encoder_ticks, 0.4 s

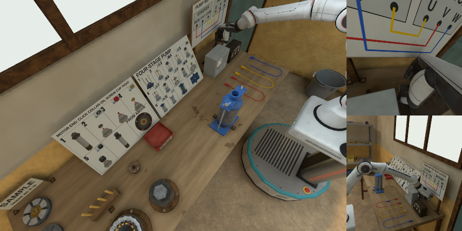R joints 7 33 81 -20 29 37, 844 -75 96, 19 22 -96, 81 -58 3, 11, tips 24 43 155, 25 90 156, 9 62 105, -14 57 94, -30 56 85. Torso joints 403. Base. Camera 371 864 802, 40 -36 -84, -75 -66 -8
2124,2425,2967,1817,2380,2465,11,24,43,155,25,90,156,9,62,105,-14,57,94,-30,56,85,403,0,0,2048

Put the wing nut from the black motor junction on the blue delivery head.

2128,2432,2974,1881,2347,2381,11,25,44,155,24,90,156,9,62,106,-14,57,94,-30,56,84,403,0,0,2048
